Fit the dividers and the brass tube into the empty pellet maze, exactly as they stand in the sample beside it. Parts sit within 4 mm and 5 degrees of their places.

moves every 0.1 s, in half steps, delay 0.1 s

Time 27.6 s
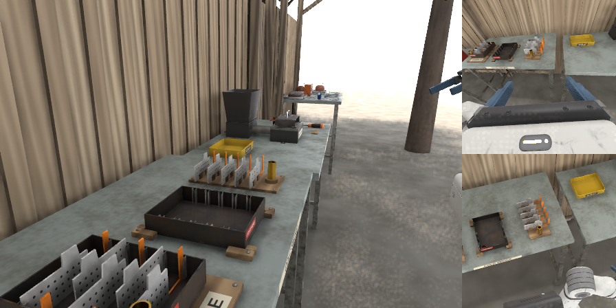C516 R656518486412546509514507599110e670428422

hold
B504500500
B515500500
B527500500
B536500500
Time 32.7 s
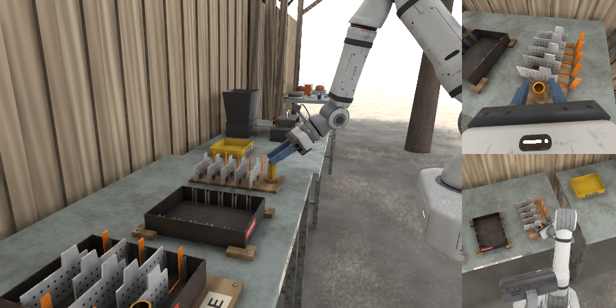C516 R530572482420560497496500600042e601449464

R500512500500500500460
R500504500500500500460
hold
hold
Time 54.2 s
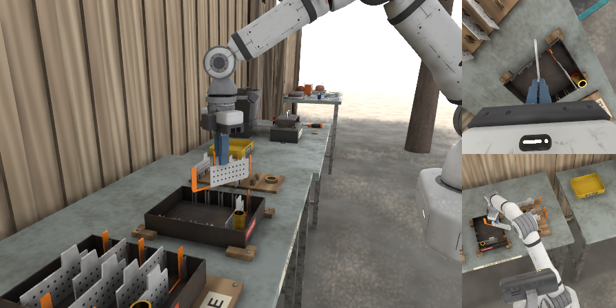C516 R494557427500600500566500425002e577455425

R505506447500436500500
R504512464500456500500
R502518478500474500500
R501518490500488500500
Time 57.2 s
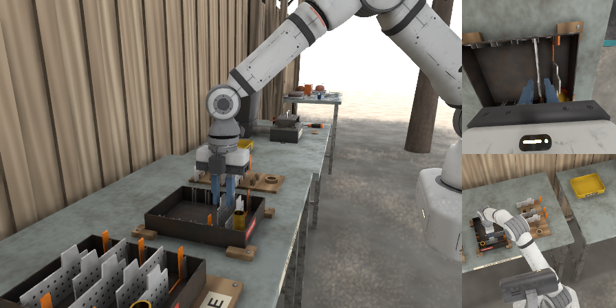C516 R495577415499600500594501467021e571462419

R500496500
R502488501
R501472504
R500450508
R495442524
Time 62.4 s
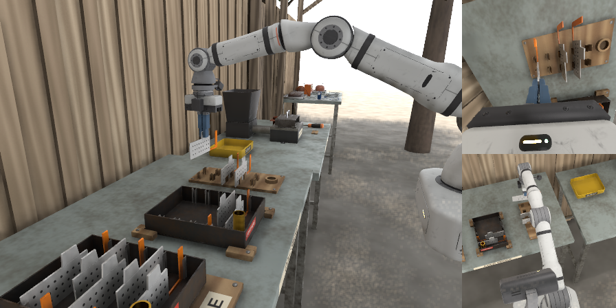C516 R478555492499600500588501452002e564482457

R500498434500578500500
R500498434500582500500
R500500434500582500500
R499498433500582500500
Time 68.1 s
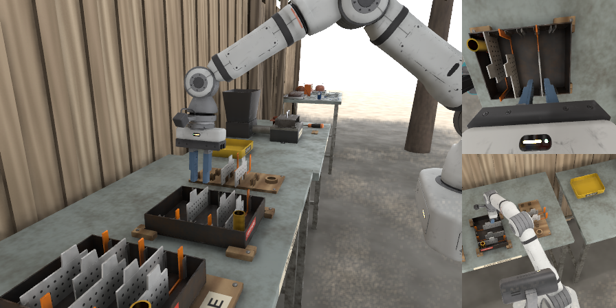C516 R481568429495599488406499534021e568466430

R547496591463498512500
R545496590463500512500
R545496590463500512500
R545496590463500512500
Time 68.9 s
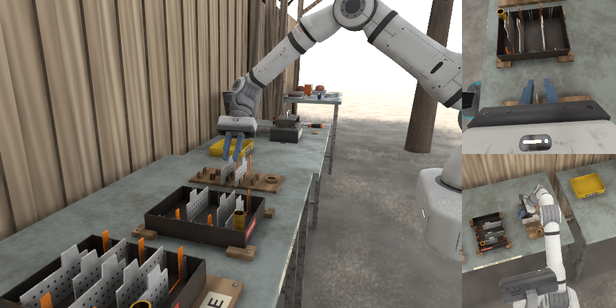C516 R500566467479578441406500534021e579466463

R539496582469500512500
R530498563477498508500
R522502540484498506500
R511506520491500504500
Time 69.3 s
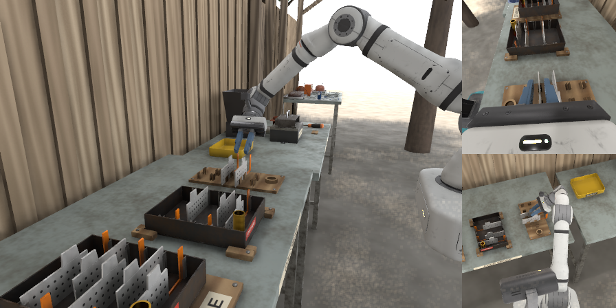C516 R508565484473561425406499533021e582475479

R504508507
hold
hold
R500502500
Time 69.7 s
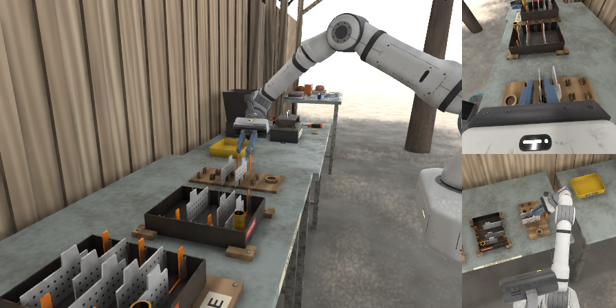C516 R509566487472557423406499533021e582478482

hold
hold
hold
R501502498
R500506500
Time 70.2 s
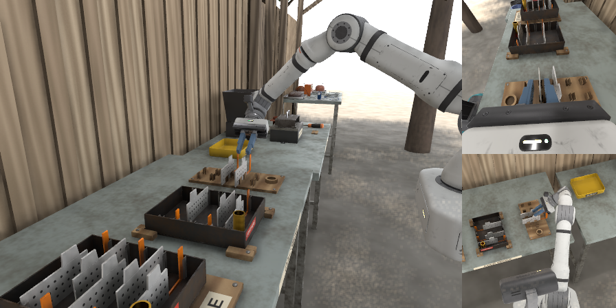C516 R509567487472557423406499533021e582478482

R500518500
R499528502
R500532500
R500530500500500500479
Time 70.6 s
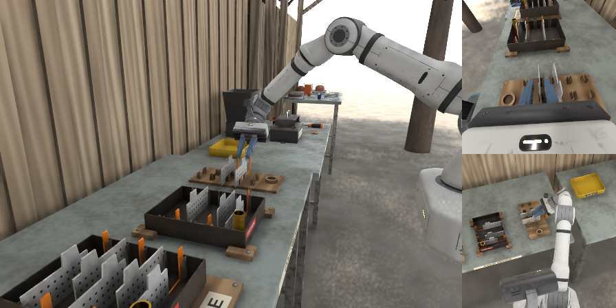C516 R509571487472557423406500533021e581480482

R500522500
R500512500
R500504500
hold
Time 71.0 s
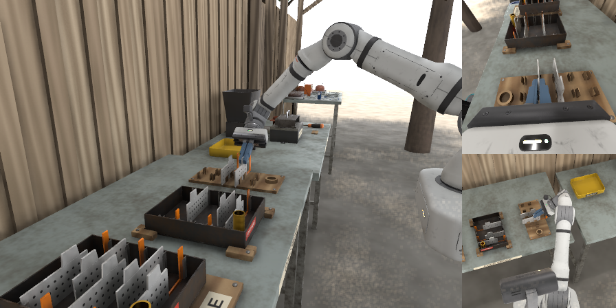C516 R509575487473557423406500533003e580483483

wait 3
R500494500
R501482498
R501458498
R501438496
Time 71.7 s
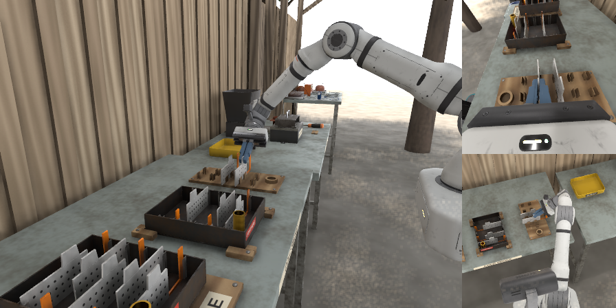C516 R509574487472557423406500533002e580482483

R496436486
R490446468
R480468440
R472486417
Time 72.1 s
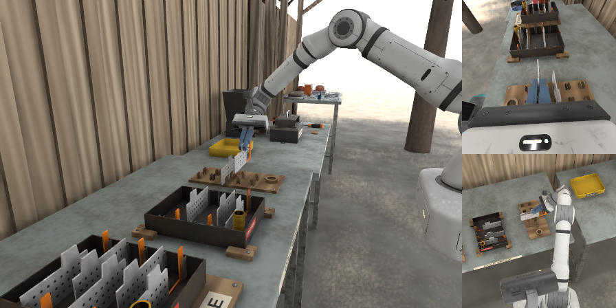C516 R508562484472558423406500533002e583474479

R466498401
R464500394
R463498389
R463498389
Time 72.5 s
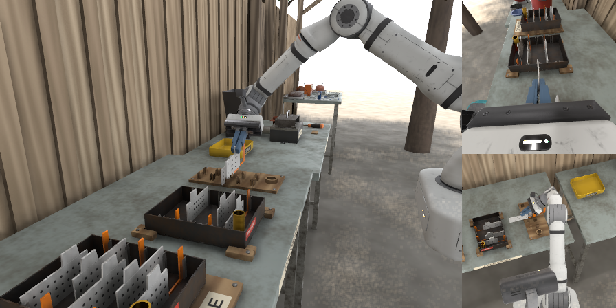C516 R502560465473558423406500533002e579469469

R463498389
R463500391
R463498391
R465498392
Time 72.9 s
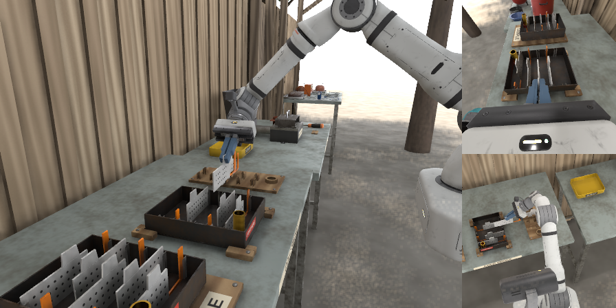C516 R494560442473558423406500533002e575466457

R467500399
R471502413
R480504440
R489506466
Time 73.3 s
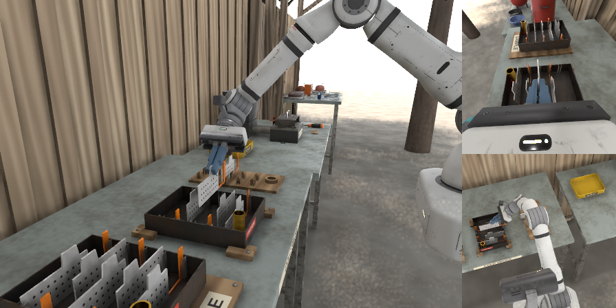C516 R487560421473558423406500533002e571465446

R496506486
R499506496
hold
hold
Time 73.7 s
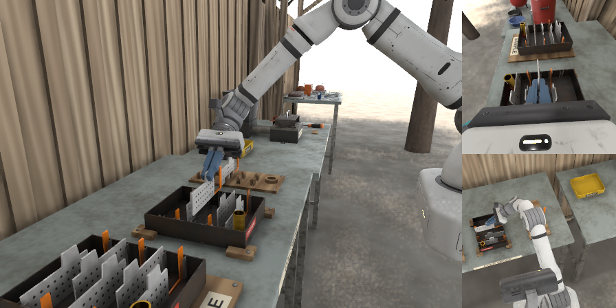C516 R485562416472557423406500533002e570466444

hold
R500500500
R498504499
R499510498
R499518498
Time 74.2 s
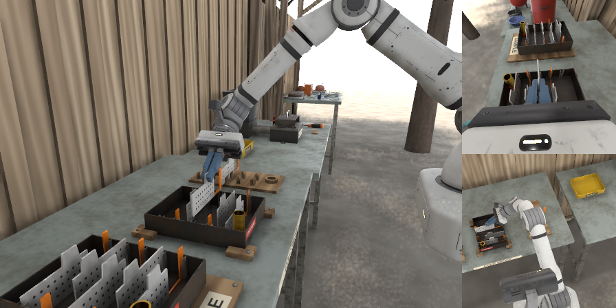C516 R485563416472557423406500533002e570467444

R501528498
R500536500
R500538500
R500538500
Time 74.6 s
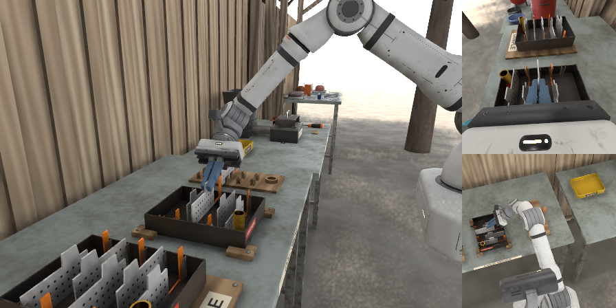C516 R485569416473557423406500533002e568470444

R500532500
R500522500
R500512500
R500506500
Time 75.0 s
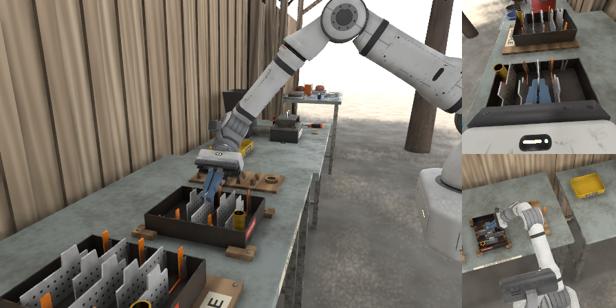C516 R485575416473557423406500533002e565474445

hold
hold
R502504501500500500518
hold
R500502500
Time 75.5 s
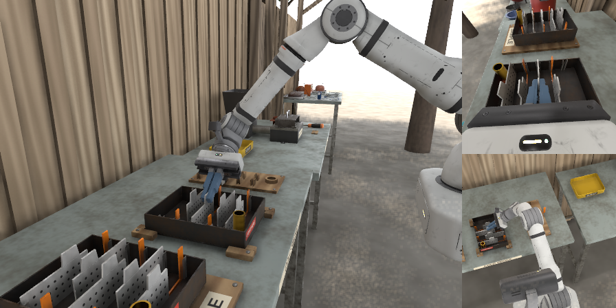C516 R485575416472557423406500533006e565474445

hold
hold
hold
R500494500
R500486500
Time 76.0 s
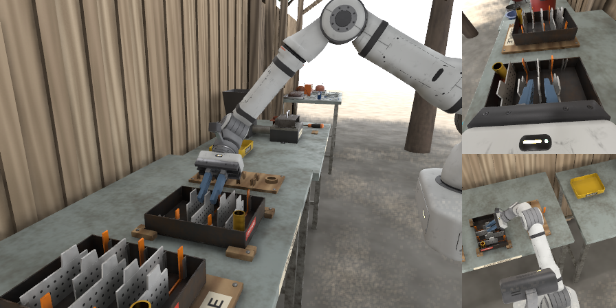C516 R485576416472557423406500533020e564474445

R501472502
R504454509
R507450527
R510460551
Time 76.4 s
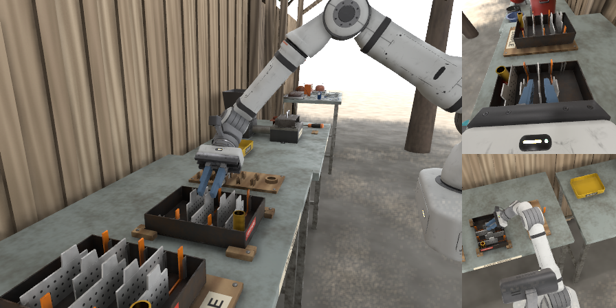C516 R485570416472557423406500533020e567471445

R514478575498500499500
R517490592
R520498604
R519500606
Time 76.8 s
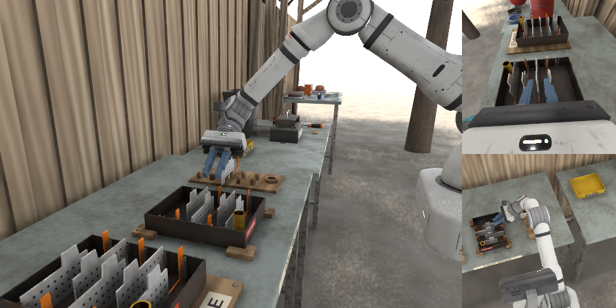C516 R488565430472557423406500534020e570469452

R519500606
R519500606
R519500606
R519502606
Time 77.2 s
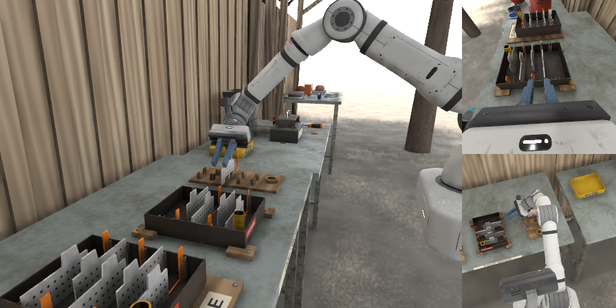C516 R492565453472557422406500533020e573473463

R519500606
R519500606
R519500599
R518502590
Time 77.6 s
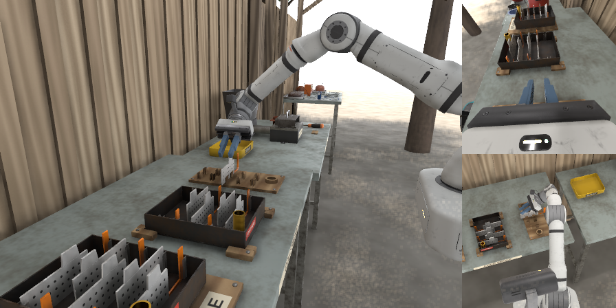C516 R496565475472557422406500533020e575480475

R513504570498500499500
R508506546
R504508524
R502506509
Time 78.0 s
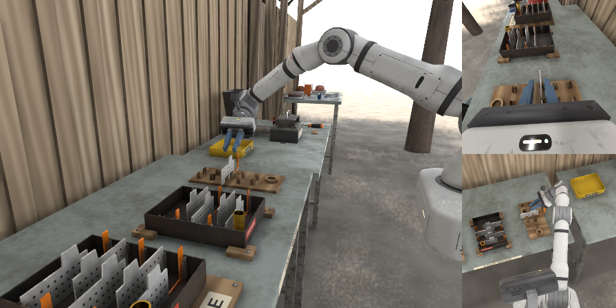C516 R498566490473556422406501533020e577487483

R499504502
hold
hold
R501500498
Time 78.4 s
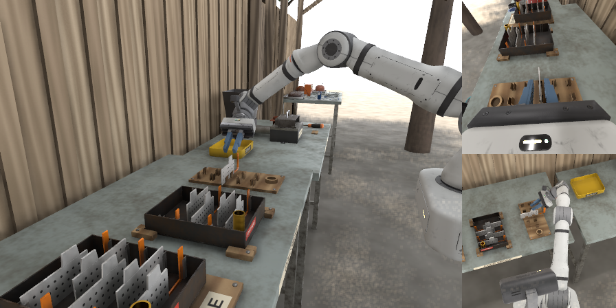C516 R498567491473556422406501533020e577489484

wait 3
R502502501
R502506501
R501518498
R501526498
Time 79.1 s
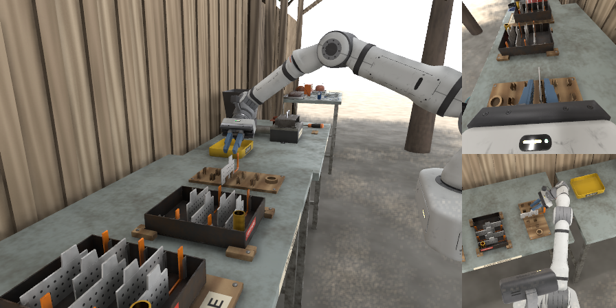C516 R498567491473556422406500533020e577489484

R501532498
R500530500500500500479
R500522500
R500512500
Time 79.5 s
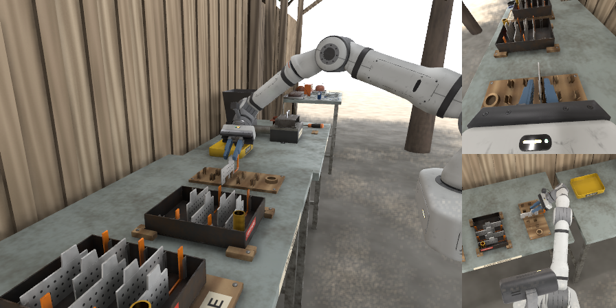C516 R498573491473556422406501533020e576492484

hold
hold
hold
hold
R500492500
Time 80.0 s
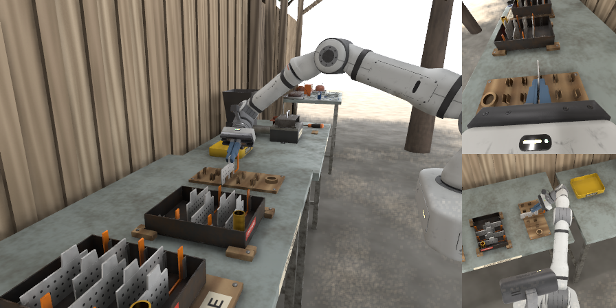C516 R498575491473556422406500533002e575493485

R500482500
R500458500
R501440496
R494434486
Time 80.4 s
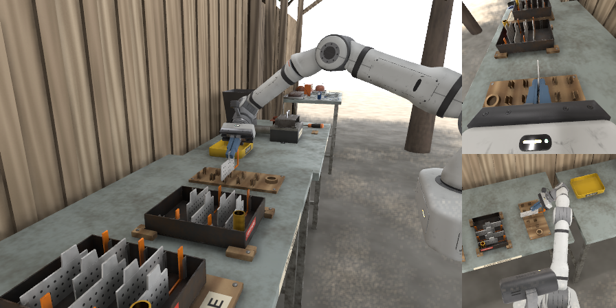C516 R498569491473556422406500533002e576491484

R486446469
R473468442
R465488419499500502500
R457498402
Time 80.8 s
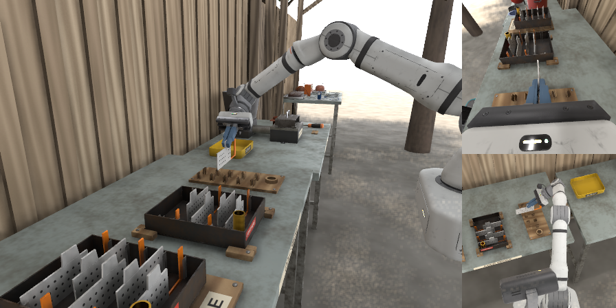C516 R494560482473556422406500533002e576483479

R453498397
R451498394
R451498394
R451498394
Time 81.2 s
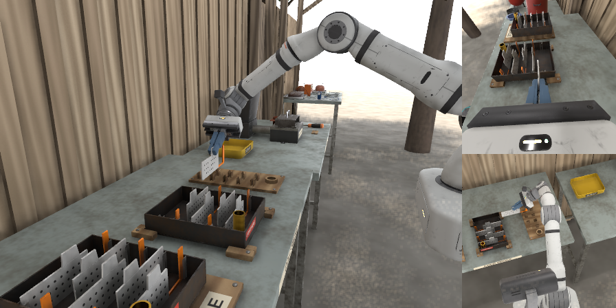C516 R485560461472556422406500533002e572479468

R451500394
R451500394
R451500394
R455500404
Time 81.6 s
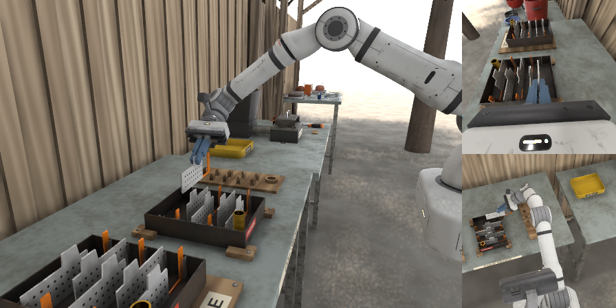C516 R475560439472556422406500533002e566478457

R462500416
R473502442
R485506465
R494506486
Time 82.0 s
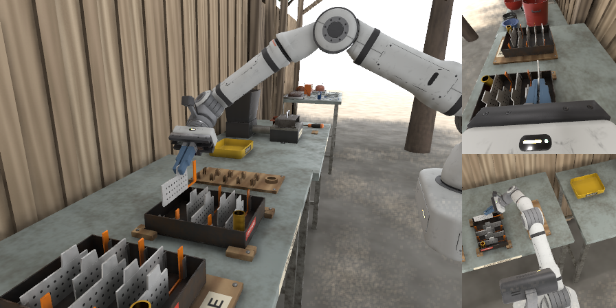C516 R468561423472556422406500533002e562480448

R499506498
hold
hold
hold
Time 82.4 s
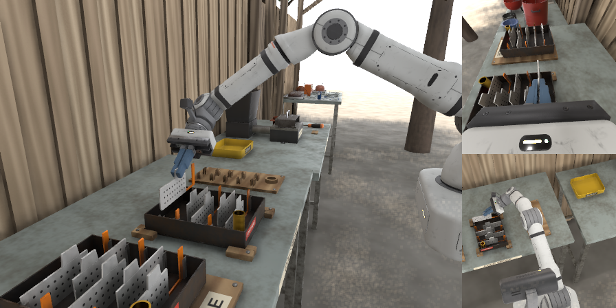C516 R467562422472556422406500533002e561481447

R501500498
R501504498
R501512498
R501518498
R500528500
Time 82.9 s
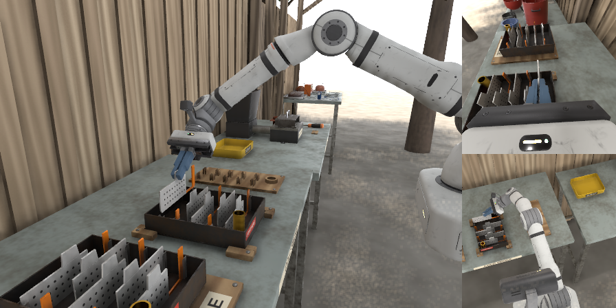C516 R467564422472556422406500533002e561481447

R500534500
R500538500
R500538500
R500532500
